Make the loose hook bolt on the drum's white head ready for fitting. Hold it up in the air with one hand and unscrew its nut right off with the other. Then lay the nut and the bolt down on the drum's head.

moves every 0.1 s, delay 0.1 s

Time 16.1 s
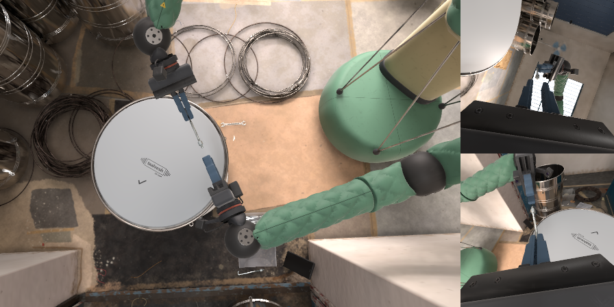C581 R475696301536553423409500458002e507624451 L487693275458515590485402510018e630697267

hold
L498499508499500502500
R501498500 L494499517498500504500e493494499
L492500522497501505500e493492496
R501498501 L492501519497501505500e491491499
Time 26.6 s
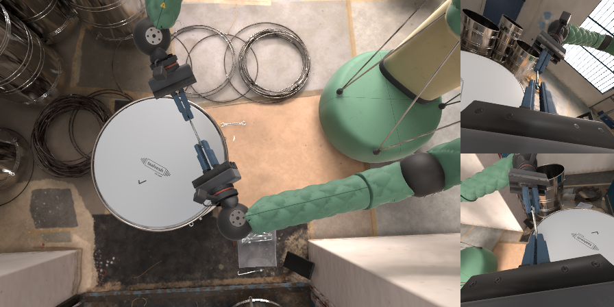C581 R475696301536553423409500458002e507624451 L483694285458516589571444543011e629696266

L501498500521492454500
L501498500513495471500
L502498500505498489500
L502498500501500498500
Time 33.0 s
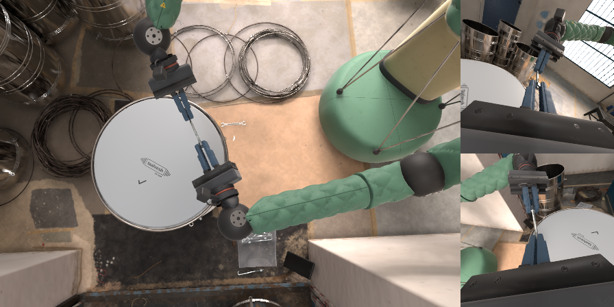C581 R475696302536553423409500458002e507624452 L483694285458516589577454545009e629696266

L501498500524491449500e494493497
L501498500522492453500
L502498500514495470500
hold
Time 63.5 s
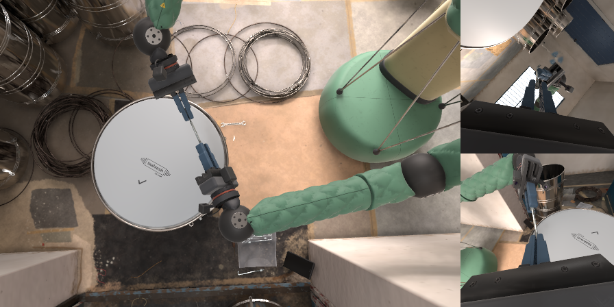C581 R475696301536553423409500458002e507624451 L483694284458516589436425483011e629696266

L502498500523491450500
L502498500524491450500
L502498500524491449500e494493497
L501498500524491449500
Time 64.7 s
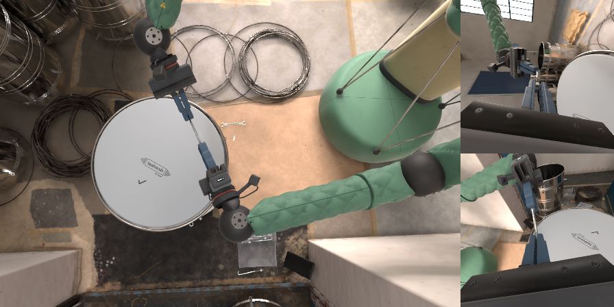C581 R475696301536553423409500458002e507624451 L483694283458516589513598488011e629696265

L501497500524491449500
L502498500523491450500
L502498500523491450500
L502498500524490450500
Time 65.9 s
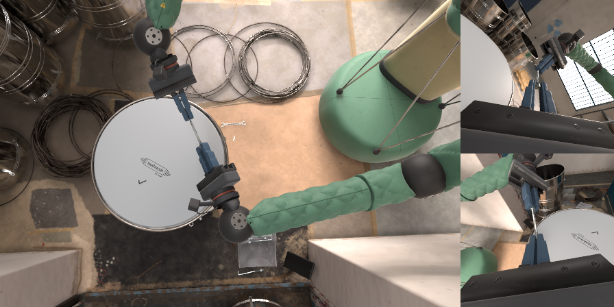C581 R475696301536553423409500458002e507624451 L483694283458516589543417535011e629696265

L502498500505498489500
hold
hold
L501498500498501505510
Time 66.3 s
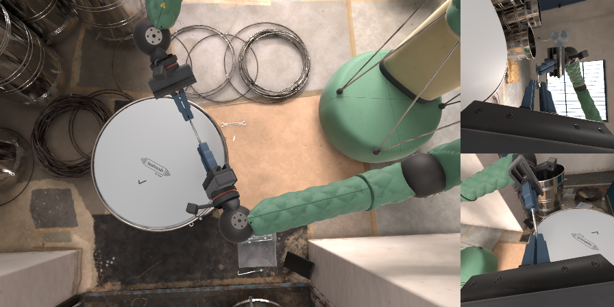C581 R475696301536553423409500458002e507624451 L484694283458516589526408529011e629696265

L501498500494503513508
L502497500487505528500
L502497500480507542500e496495497
L501498500477509549500
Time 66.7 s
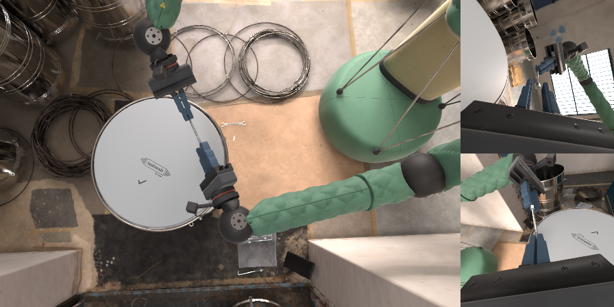C581 R475696301536553423409500458002e507624451 L484694283458516589554425539019e630696265

L501498500477509549500
L501498501477510551500
L502498500476510551500
L501498500477509550500
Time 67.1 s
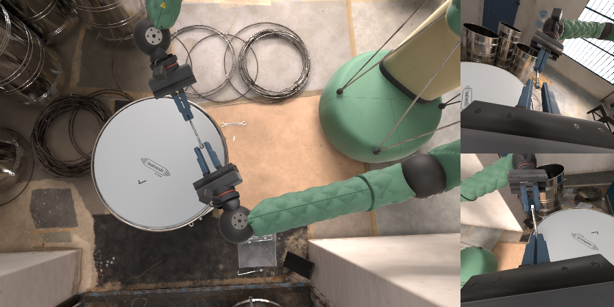C581 R475696301536553423409500458002e507624451 L484694283458516589590496543019e629695265

L501499500477509551500
L501498500477509550500
L502498500477509549500
L502498500477509550500e495495497
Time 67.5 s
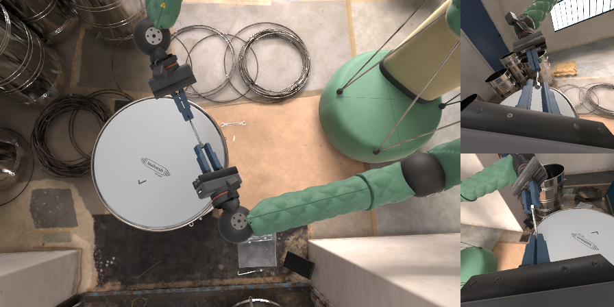C581 R475696301536553423409500458002e507624451 L483694283458516589574564523019e629696266

L501498500476509551500
L501498500476509551500
L501498501477509550500
L502498500476509551500
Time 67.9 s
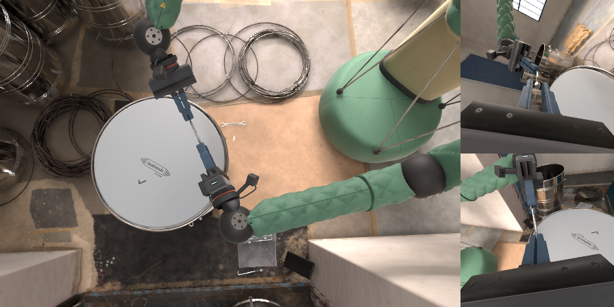C581 R475696301536553423409500458002e507624452 L484694283458516589501598483019e629696265

L502498500476509551500
L501498500476509550500
L501498500477509549500
L501498500476510550500
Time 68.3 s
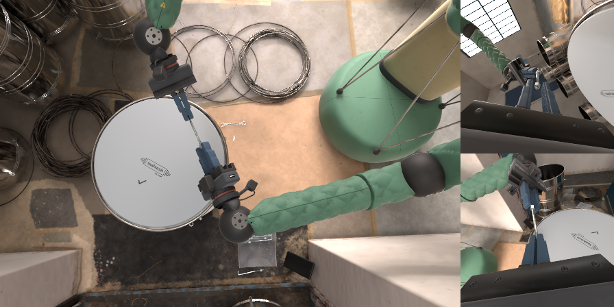C581 R475696301536553423409500458002e507624452 L484694283458516589433561457019e629696266

L501498500476509550500e495494497
L501498500476509551500
L502498500477509550500
L502497501477509549500
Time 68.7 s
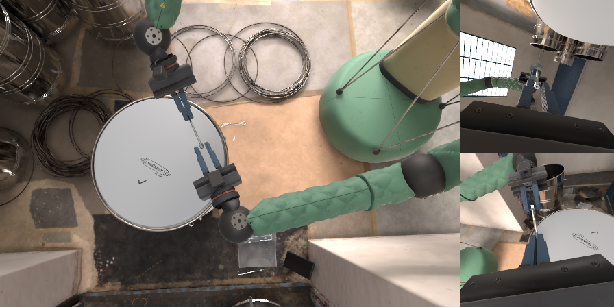C581 R475696301536553423409500458002e507624452 L484694283458517589410483461019e629696265

L502498500477509550500
L501499500477509550500
L501499500477509550500
L501498500477509550500
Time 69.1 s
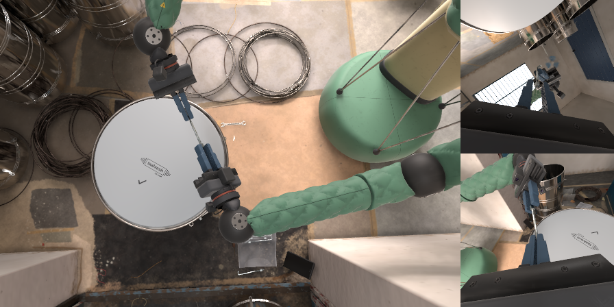C581 R475696301536553423409500458002e507624452 L484694283458516589438423485019e629696266

L501498500479508545488
hold
L502498500500500498500e495494496
L502498500512495474500e496494496
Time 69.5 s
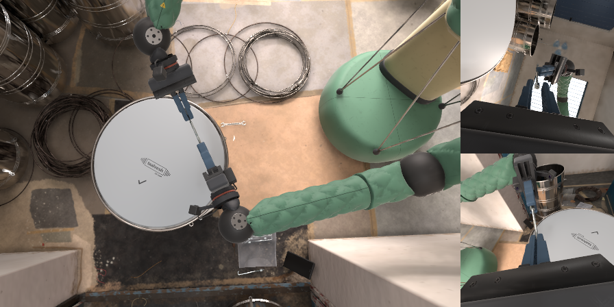C581 R475696301536553423409500458002e507624452 L483694283458516589491401514011e629696266

L501498500520492459500
L501498500523491452500
L502498500523491450500
L502498500523491450500
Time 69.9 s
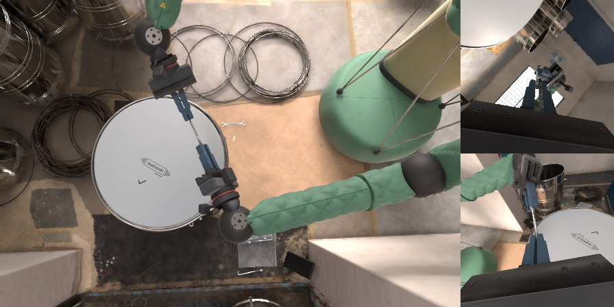C581 R475696301536553423409500458002e507624451 L484694283458516589435426483009e629696265

L501498500523491450500
L501498500523491451500
L501498500524491450500e495494498
L502498500523491450500
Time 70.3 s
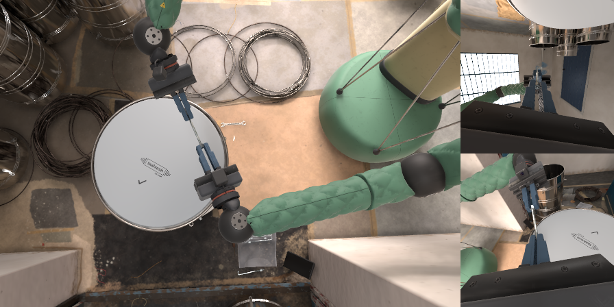C581 R475696302536553423409500458002e507624451 L484694283458516589409498458009e629696265

L502497500523491451500
L502497500524491450500
L501498500524491450500
L501498500524491450500
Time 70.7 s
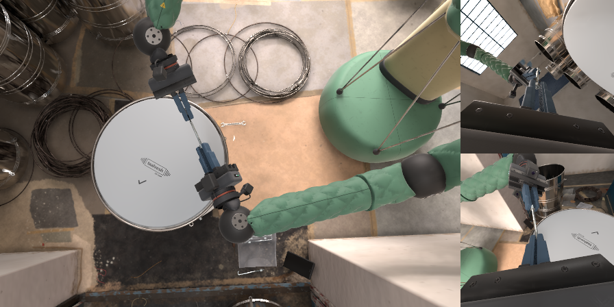C581 R475696301536553423409500458002e507624451 L484694283458516589436564458009e629696265

L501498500524491449500
L502498500523491450500e495494497
L502498500523491450500
L502498500524491450500
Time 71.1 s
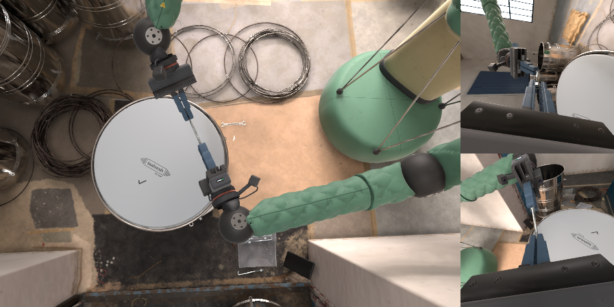C581 R475696301536553423409500458002e507624451 L484694283458517589514598488009e629696265

L501498500524491450500
L501498500523491450500
L501498500523491450500
L502498500523491450500e495495498
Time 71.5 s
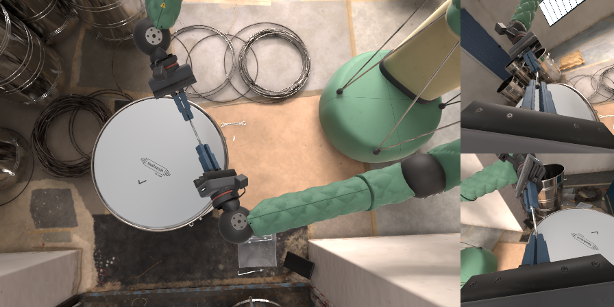C581 R475696301536553423409500458002e507624452 L484694283458517589576560524009e629696265

L502498500524490450500
L502498500524490449500
L501498500523491450500
L501498500524491450500
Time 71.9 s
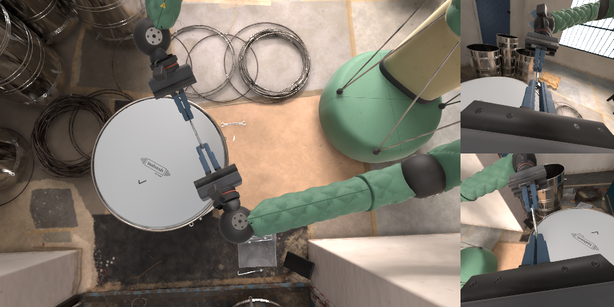C581 R475696301536553423409500458002e507624452 L484694283458517589588482544009e629696265

L502498500523491451500e495494498
L502498500523491450500
L501497500521491454500
L501498500514495471500
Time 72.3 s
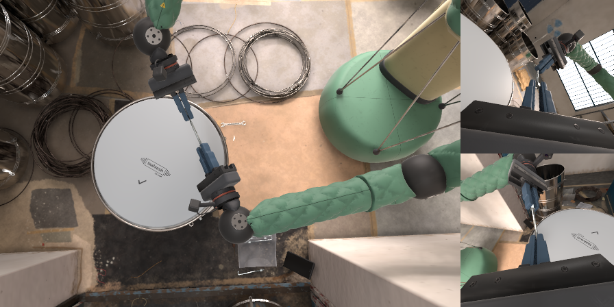C581 R475696301536553423409500458002e507624451 L484694283458517589543417535009e629696265

hold
hold
L502498500500500500500
hold
hold
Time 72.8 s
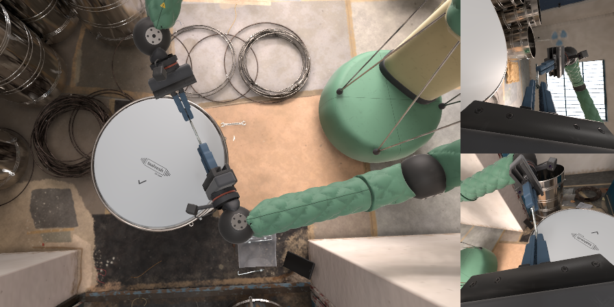C581 R475696301536553423409500458002e507624451 L484694283458516589526408529009e629696265

L501498500497501506509
L501498500494502513500
L502498500487505528500
L502498500480508542500
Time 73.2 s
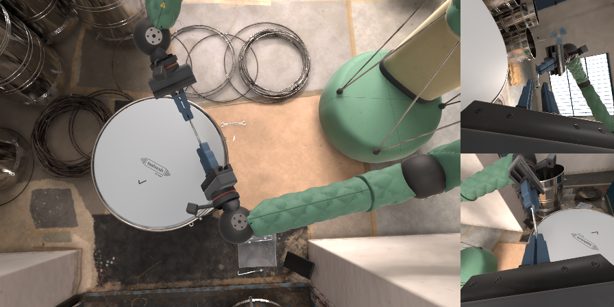C581 R475696301536553423409500458002e507624452 L484694283458516589539415534018e629696265

L501498501477509549500
L501498501477509550500
L501498500477509550500e495494498
L501498499477509550500
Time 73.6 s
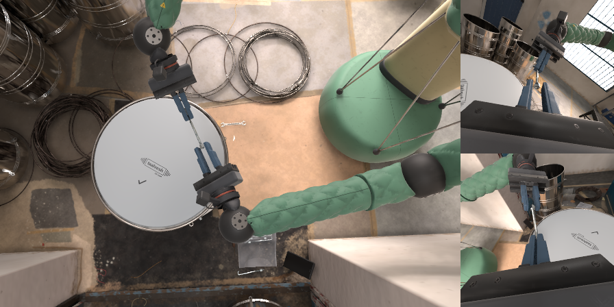C581 R475696302536553423409500458002e507624452 L484694283458516589589486544018e629696265

L502498499477510551500
L502498501477510550500
L501498501476509551500
L501498500476509551500
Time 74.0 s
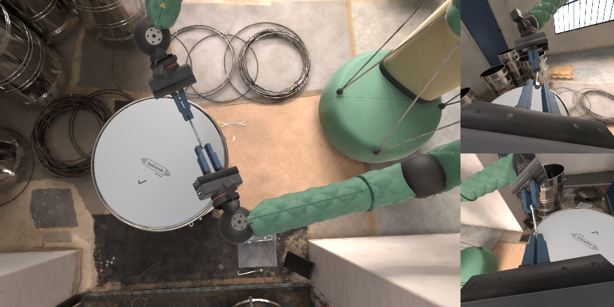C581 R475696301536553423409500458002e507624451 L484694283458516589574564523018e629696265

L501498500477509550500
L501498500477509550500
L502498500477509549500
L502498500476509551500e495494497
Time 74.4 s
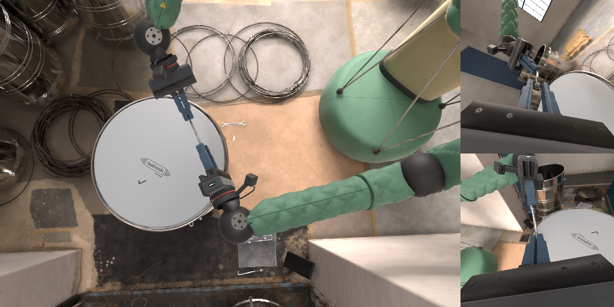C581 R475696301536553423409500458002e507624452 L484694283458516589520598492018e629696266

L501498500476509550500
L501498500476509550500
L501498501477509550500
L502498500477509550500
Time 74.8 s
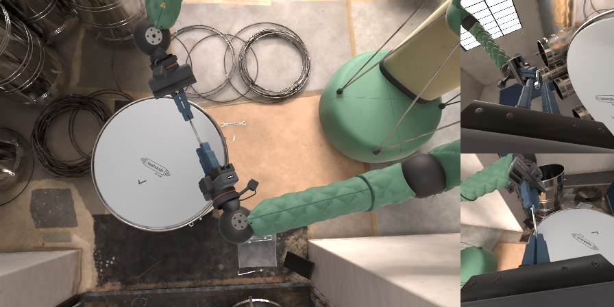C581 R475696301536553423409500458002e507624451 L484694283458516589440569459018e629696265

L502498500476509550500
L501498500476509550500
L501498500477510550500
L501498500477510550500
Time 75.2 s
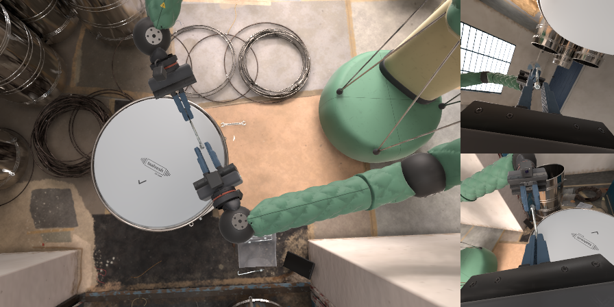C581 R475696301536553423409500458002e507624451 L484694283458516589409493459018e629696266

L501498500477509549500e495495497
L502498500477509550500
L502498500477509550500
L501498501477509551500
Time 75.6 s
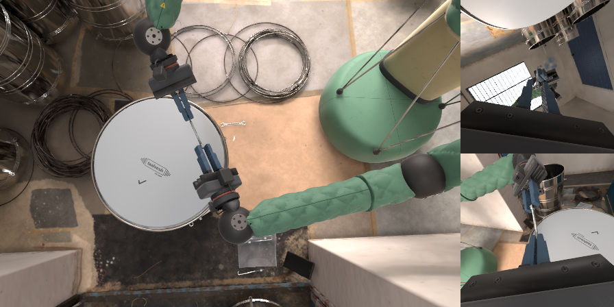C581 R475696301536553423409500458002e507624452 L484694283459516590431430481018e629696265

L501498500476509551500
L501498500479508545488
hold
L502498500501499498500
